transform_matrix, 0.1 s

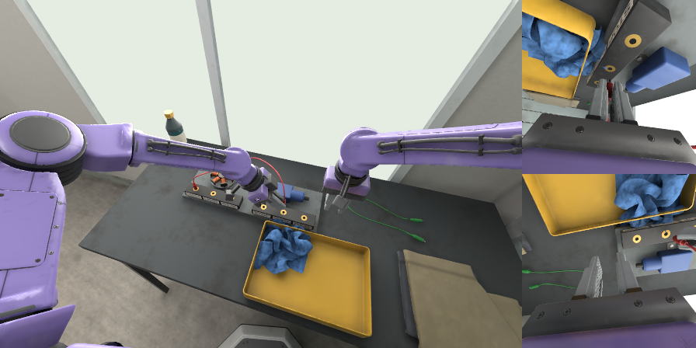R 459 -171 873, 0 0 -100, 22 97 0, 26. L 498 -27 811, 1 -60 -80, 100 3 0, 11. Base. Camera 128 4 1372, 65 5 -76, 7 -100 0
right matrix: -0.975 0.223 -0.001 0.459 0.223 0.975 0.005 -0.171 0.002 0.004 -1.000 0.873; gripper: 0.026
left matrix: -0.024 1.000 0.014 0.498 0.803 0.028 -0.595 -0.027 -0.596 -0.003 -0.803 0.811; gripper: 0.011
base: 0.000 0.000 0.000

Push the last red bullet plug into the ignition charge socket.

right matrix: -0.975 0.223 -0.003 0.458 0.223 0.975 0.001 -0.171 0.003 0.000 -1.000 0.872
left matrix: -0.024 1.000 0.016 0.497 0.802 0.028 -0.597 -0.030 -0.597 -0.002 -0.802 0.810; gripper: 0.000
